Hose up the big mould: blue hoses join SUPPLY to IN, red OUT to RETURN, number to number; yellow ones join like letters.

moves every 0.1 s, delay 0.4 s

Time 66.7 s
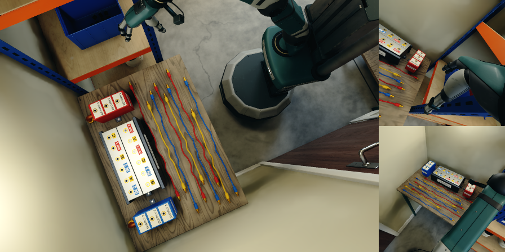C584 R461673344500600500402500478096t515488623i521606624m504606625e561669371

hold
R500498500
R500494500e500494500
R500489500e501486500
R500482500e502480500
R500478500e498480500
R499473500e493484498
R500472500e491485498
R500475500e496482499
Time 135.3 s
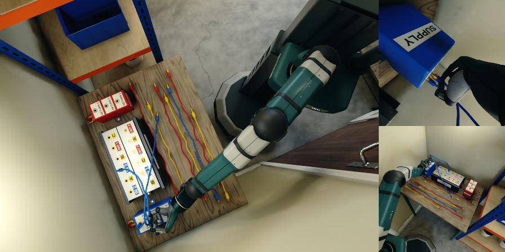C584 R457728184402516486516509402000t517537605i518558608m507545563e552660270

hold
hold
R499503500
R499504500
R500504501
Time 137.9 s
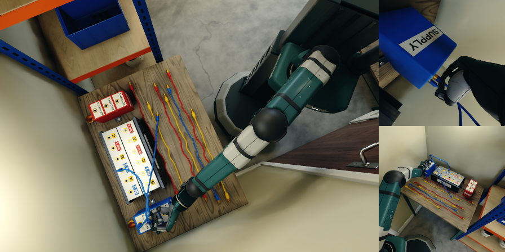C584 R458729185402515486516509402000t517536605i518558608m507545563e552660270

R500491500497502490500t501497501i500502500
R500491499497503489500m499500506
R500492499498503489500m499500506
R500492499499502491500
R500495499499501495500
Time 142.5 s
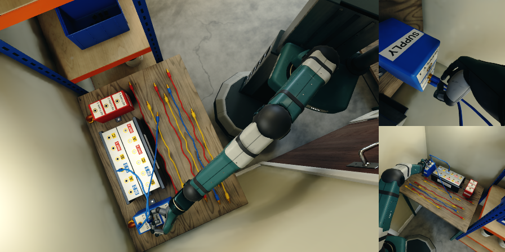C584 R458728185407536489512502401007t518531606i518563607m506543570e553656271

R524493519
R524497523
R524499524
R524499524
R523499525500500500500
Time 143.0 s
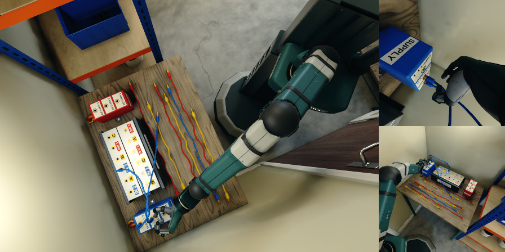C584 R464724187407535488514502401011t518528607i518566608m506543574e556648273

R523500525
R523500525
R524499524
R524495526
R524491529500501499500
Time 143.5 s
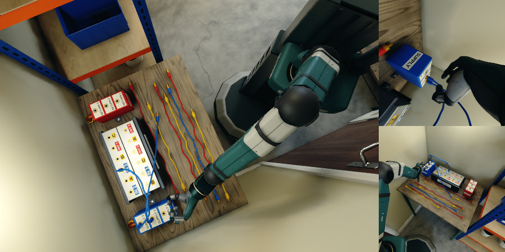C584 R477723199407536487514502401011t518528607i518566608m506543574e562636279

R519487536499504495500
R512484542497507491500
R500484542495510488500
R489486538495512487500
R482488534495513486500
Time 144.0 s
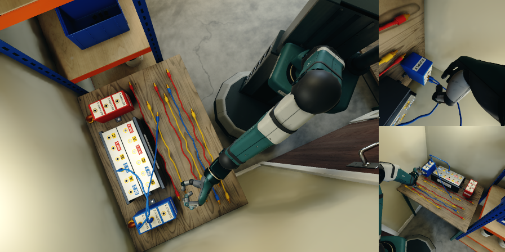C584 R490721213408536487514501401011t518528607i518566608m506543574e568626286

R481490533494513487500
R481491532494513487500
R481493532494514487500
R481495531493514488500
R481496531493514489500
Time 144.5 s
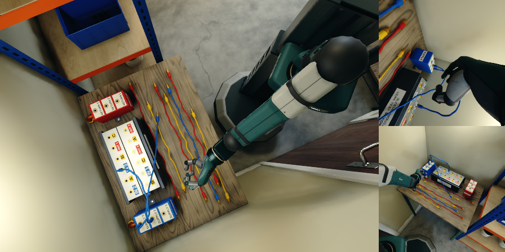C584 R490714233416554499497492400011t518528607i518566608m506543574e575616299

R482498531494514489500
R482499532494514489500
R482501532493515489500
R482503531493515490500
R482508531493515490500
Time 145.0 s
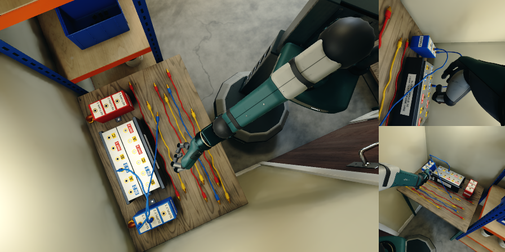C584 R482712248429570509472485405011t518528607i518566608m506543574e576613306

R482512531493515490500
R483517531493515491500
R482520531493515492500
R483527531492515491500
R482532531492516492500
